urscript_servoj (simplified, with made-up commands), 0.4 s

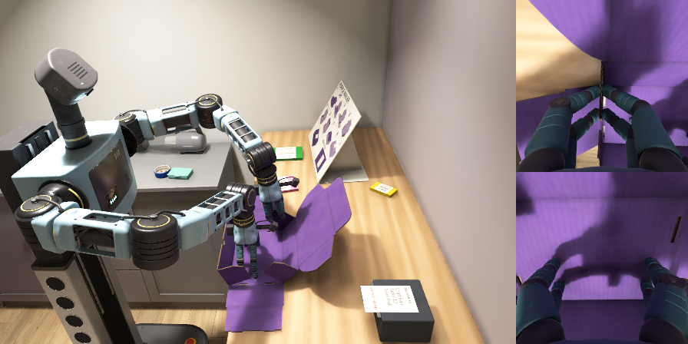R joints 90 17 -105 88 -91 75 -22, 471 -24 864, 2 0 -100, 4 -100 0, 112, tips 18 -64 131, 19 65 130, -19 66 130, -19 -65 131. L joints 95 26 -103 84 -92 78 -29, 546 110 917, 13 5 -99, 4 -100 -4, 0, tips 20 6 131, 19 -8 131, -19 -7 131, -19 6 131. Torso joints 683. Base. Camera 643 -847 1643, -13 85 -51, 99 9 -9
right: servoj([1.5645, 0.3050, -1.8268, 1.5308, -1.5856, 1.3017, -0.3819])
right: rq_move(0)
right: set_thumb([0.018, -0.064, 0.131])
right: set_index([0.019, 0.065, 0.130])
right: set_middle([-0.019, 0.066, 0.130])
right: set_ring([-0.019, -0.065, 0.131])
left: servoj([1.6591, 0.4598, -1.8018, 1.4675, -1.6139, 1.3599, -0.5116])
left: rq_move(255)
left: set_thumb([0.020, 0.006, 0.131])
left: set_index([0.019, -0.008, 0.131])
left: set_middle([-0.019, -0.007, 0.131])
left: set_ring([-0.019, 0.006, 0.131])
set_torso([0.683])
set_base([0.000, 0.000, 0.0000])

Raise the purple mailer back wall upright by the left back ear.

right: servoj([1.5441, 0.2993, -1.8413, 1.5103, -1.5992, 1.2838, -0.3791])
right: rq_move(5)
right: set_thumb([0.019, -0.063, 0.131])
right: set_index([0.019, 0.063, 0.132])
right: set_middle([-0.019, 0.062, 0.131])
right: set_ring([-0.019, -0.063, 0.132])
left: servoj([1.6928, 0.5908, -1.9200, 1.9039, -2.0671, 1.2386, -0.0764])
left: set_thumb([0.019, -0.008, 0.124])
left: set_index([0.019, 0.012, 0.120])
left: set_middle([-0.019, 0.013, 0.120])
left: set_ring([-0.019, -0.012, 0.121])
set_torso([0.682])
set_base([0.000, 0.000, 0.0001])
